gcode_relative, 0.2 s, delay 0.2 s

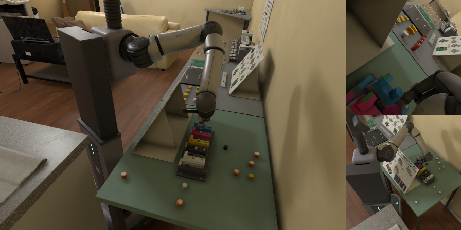R 168 -426 929, 2 1 -100, 86 51 2, 5, tips 13 28 104, 14 52 105, 6 38 53, -8 35 47. Base. Camera -425 -857 1465, 58 60 -56, 73 -69 2

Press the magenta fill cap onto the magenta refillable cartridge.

G91 G1 X0.0 Y0.0 Z0.0 A0.0 B0.0 C0.0 S0.0
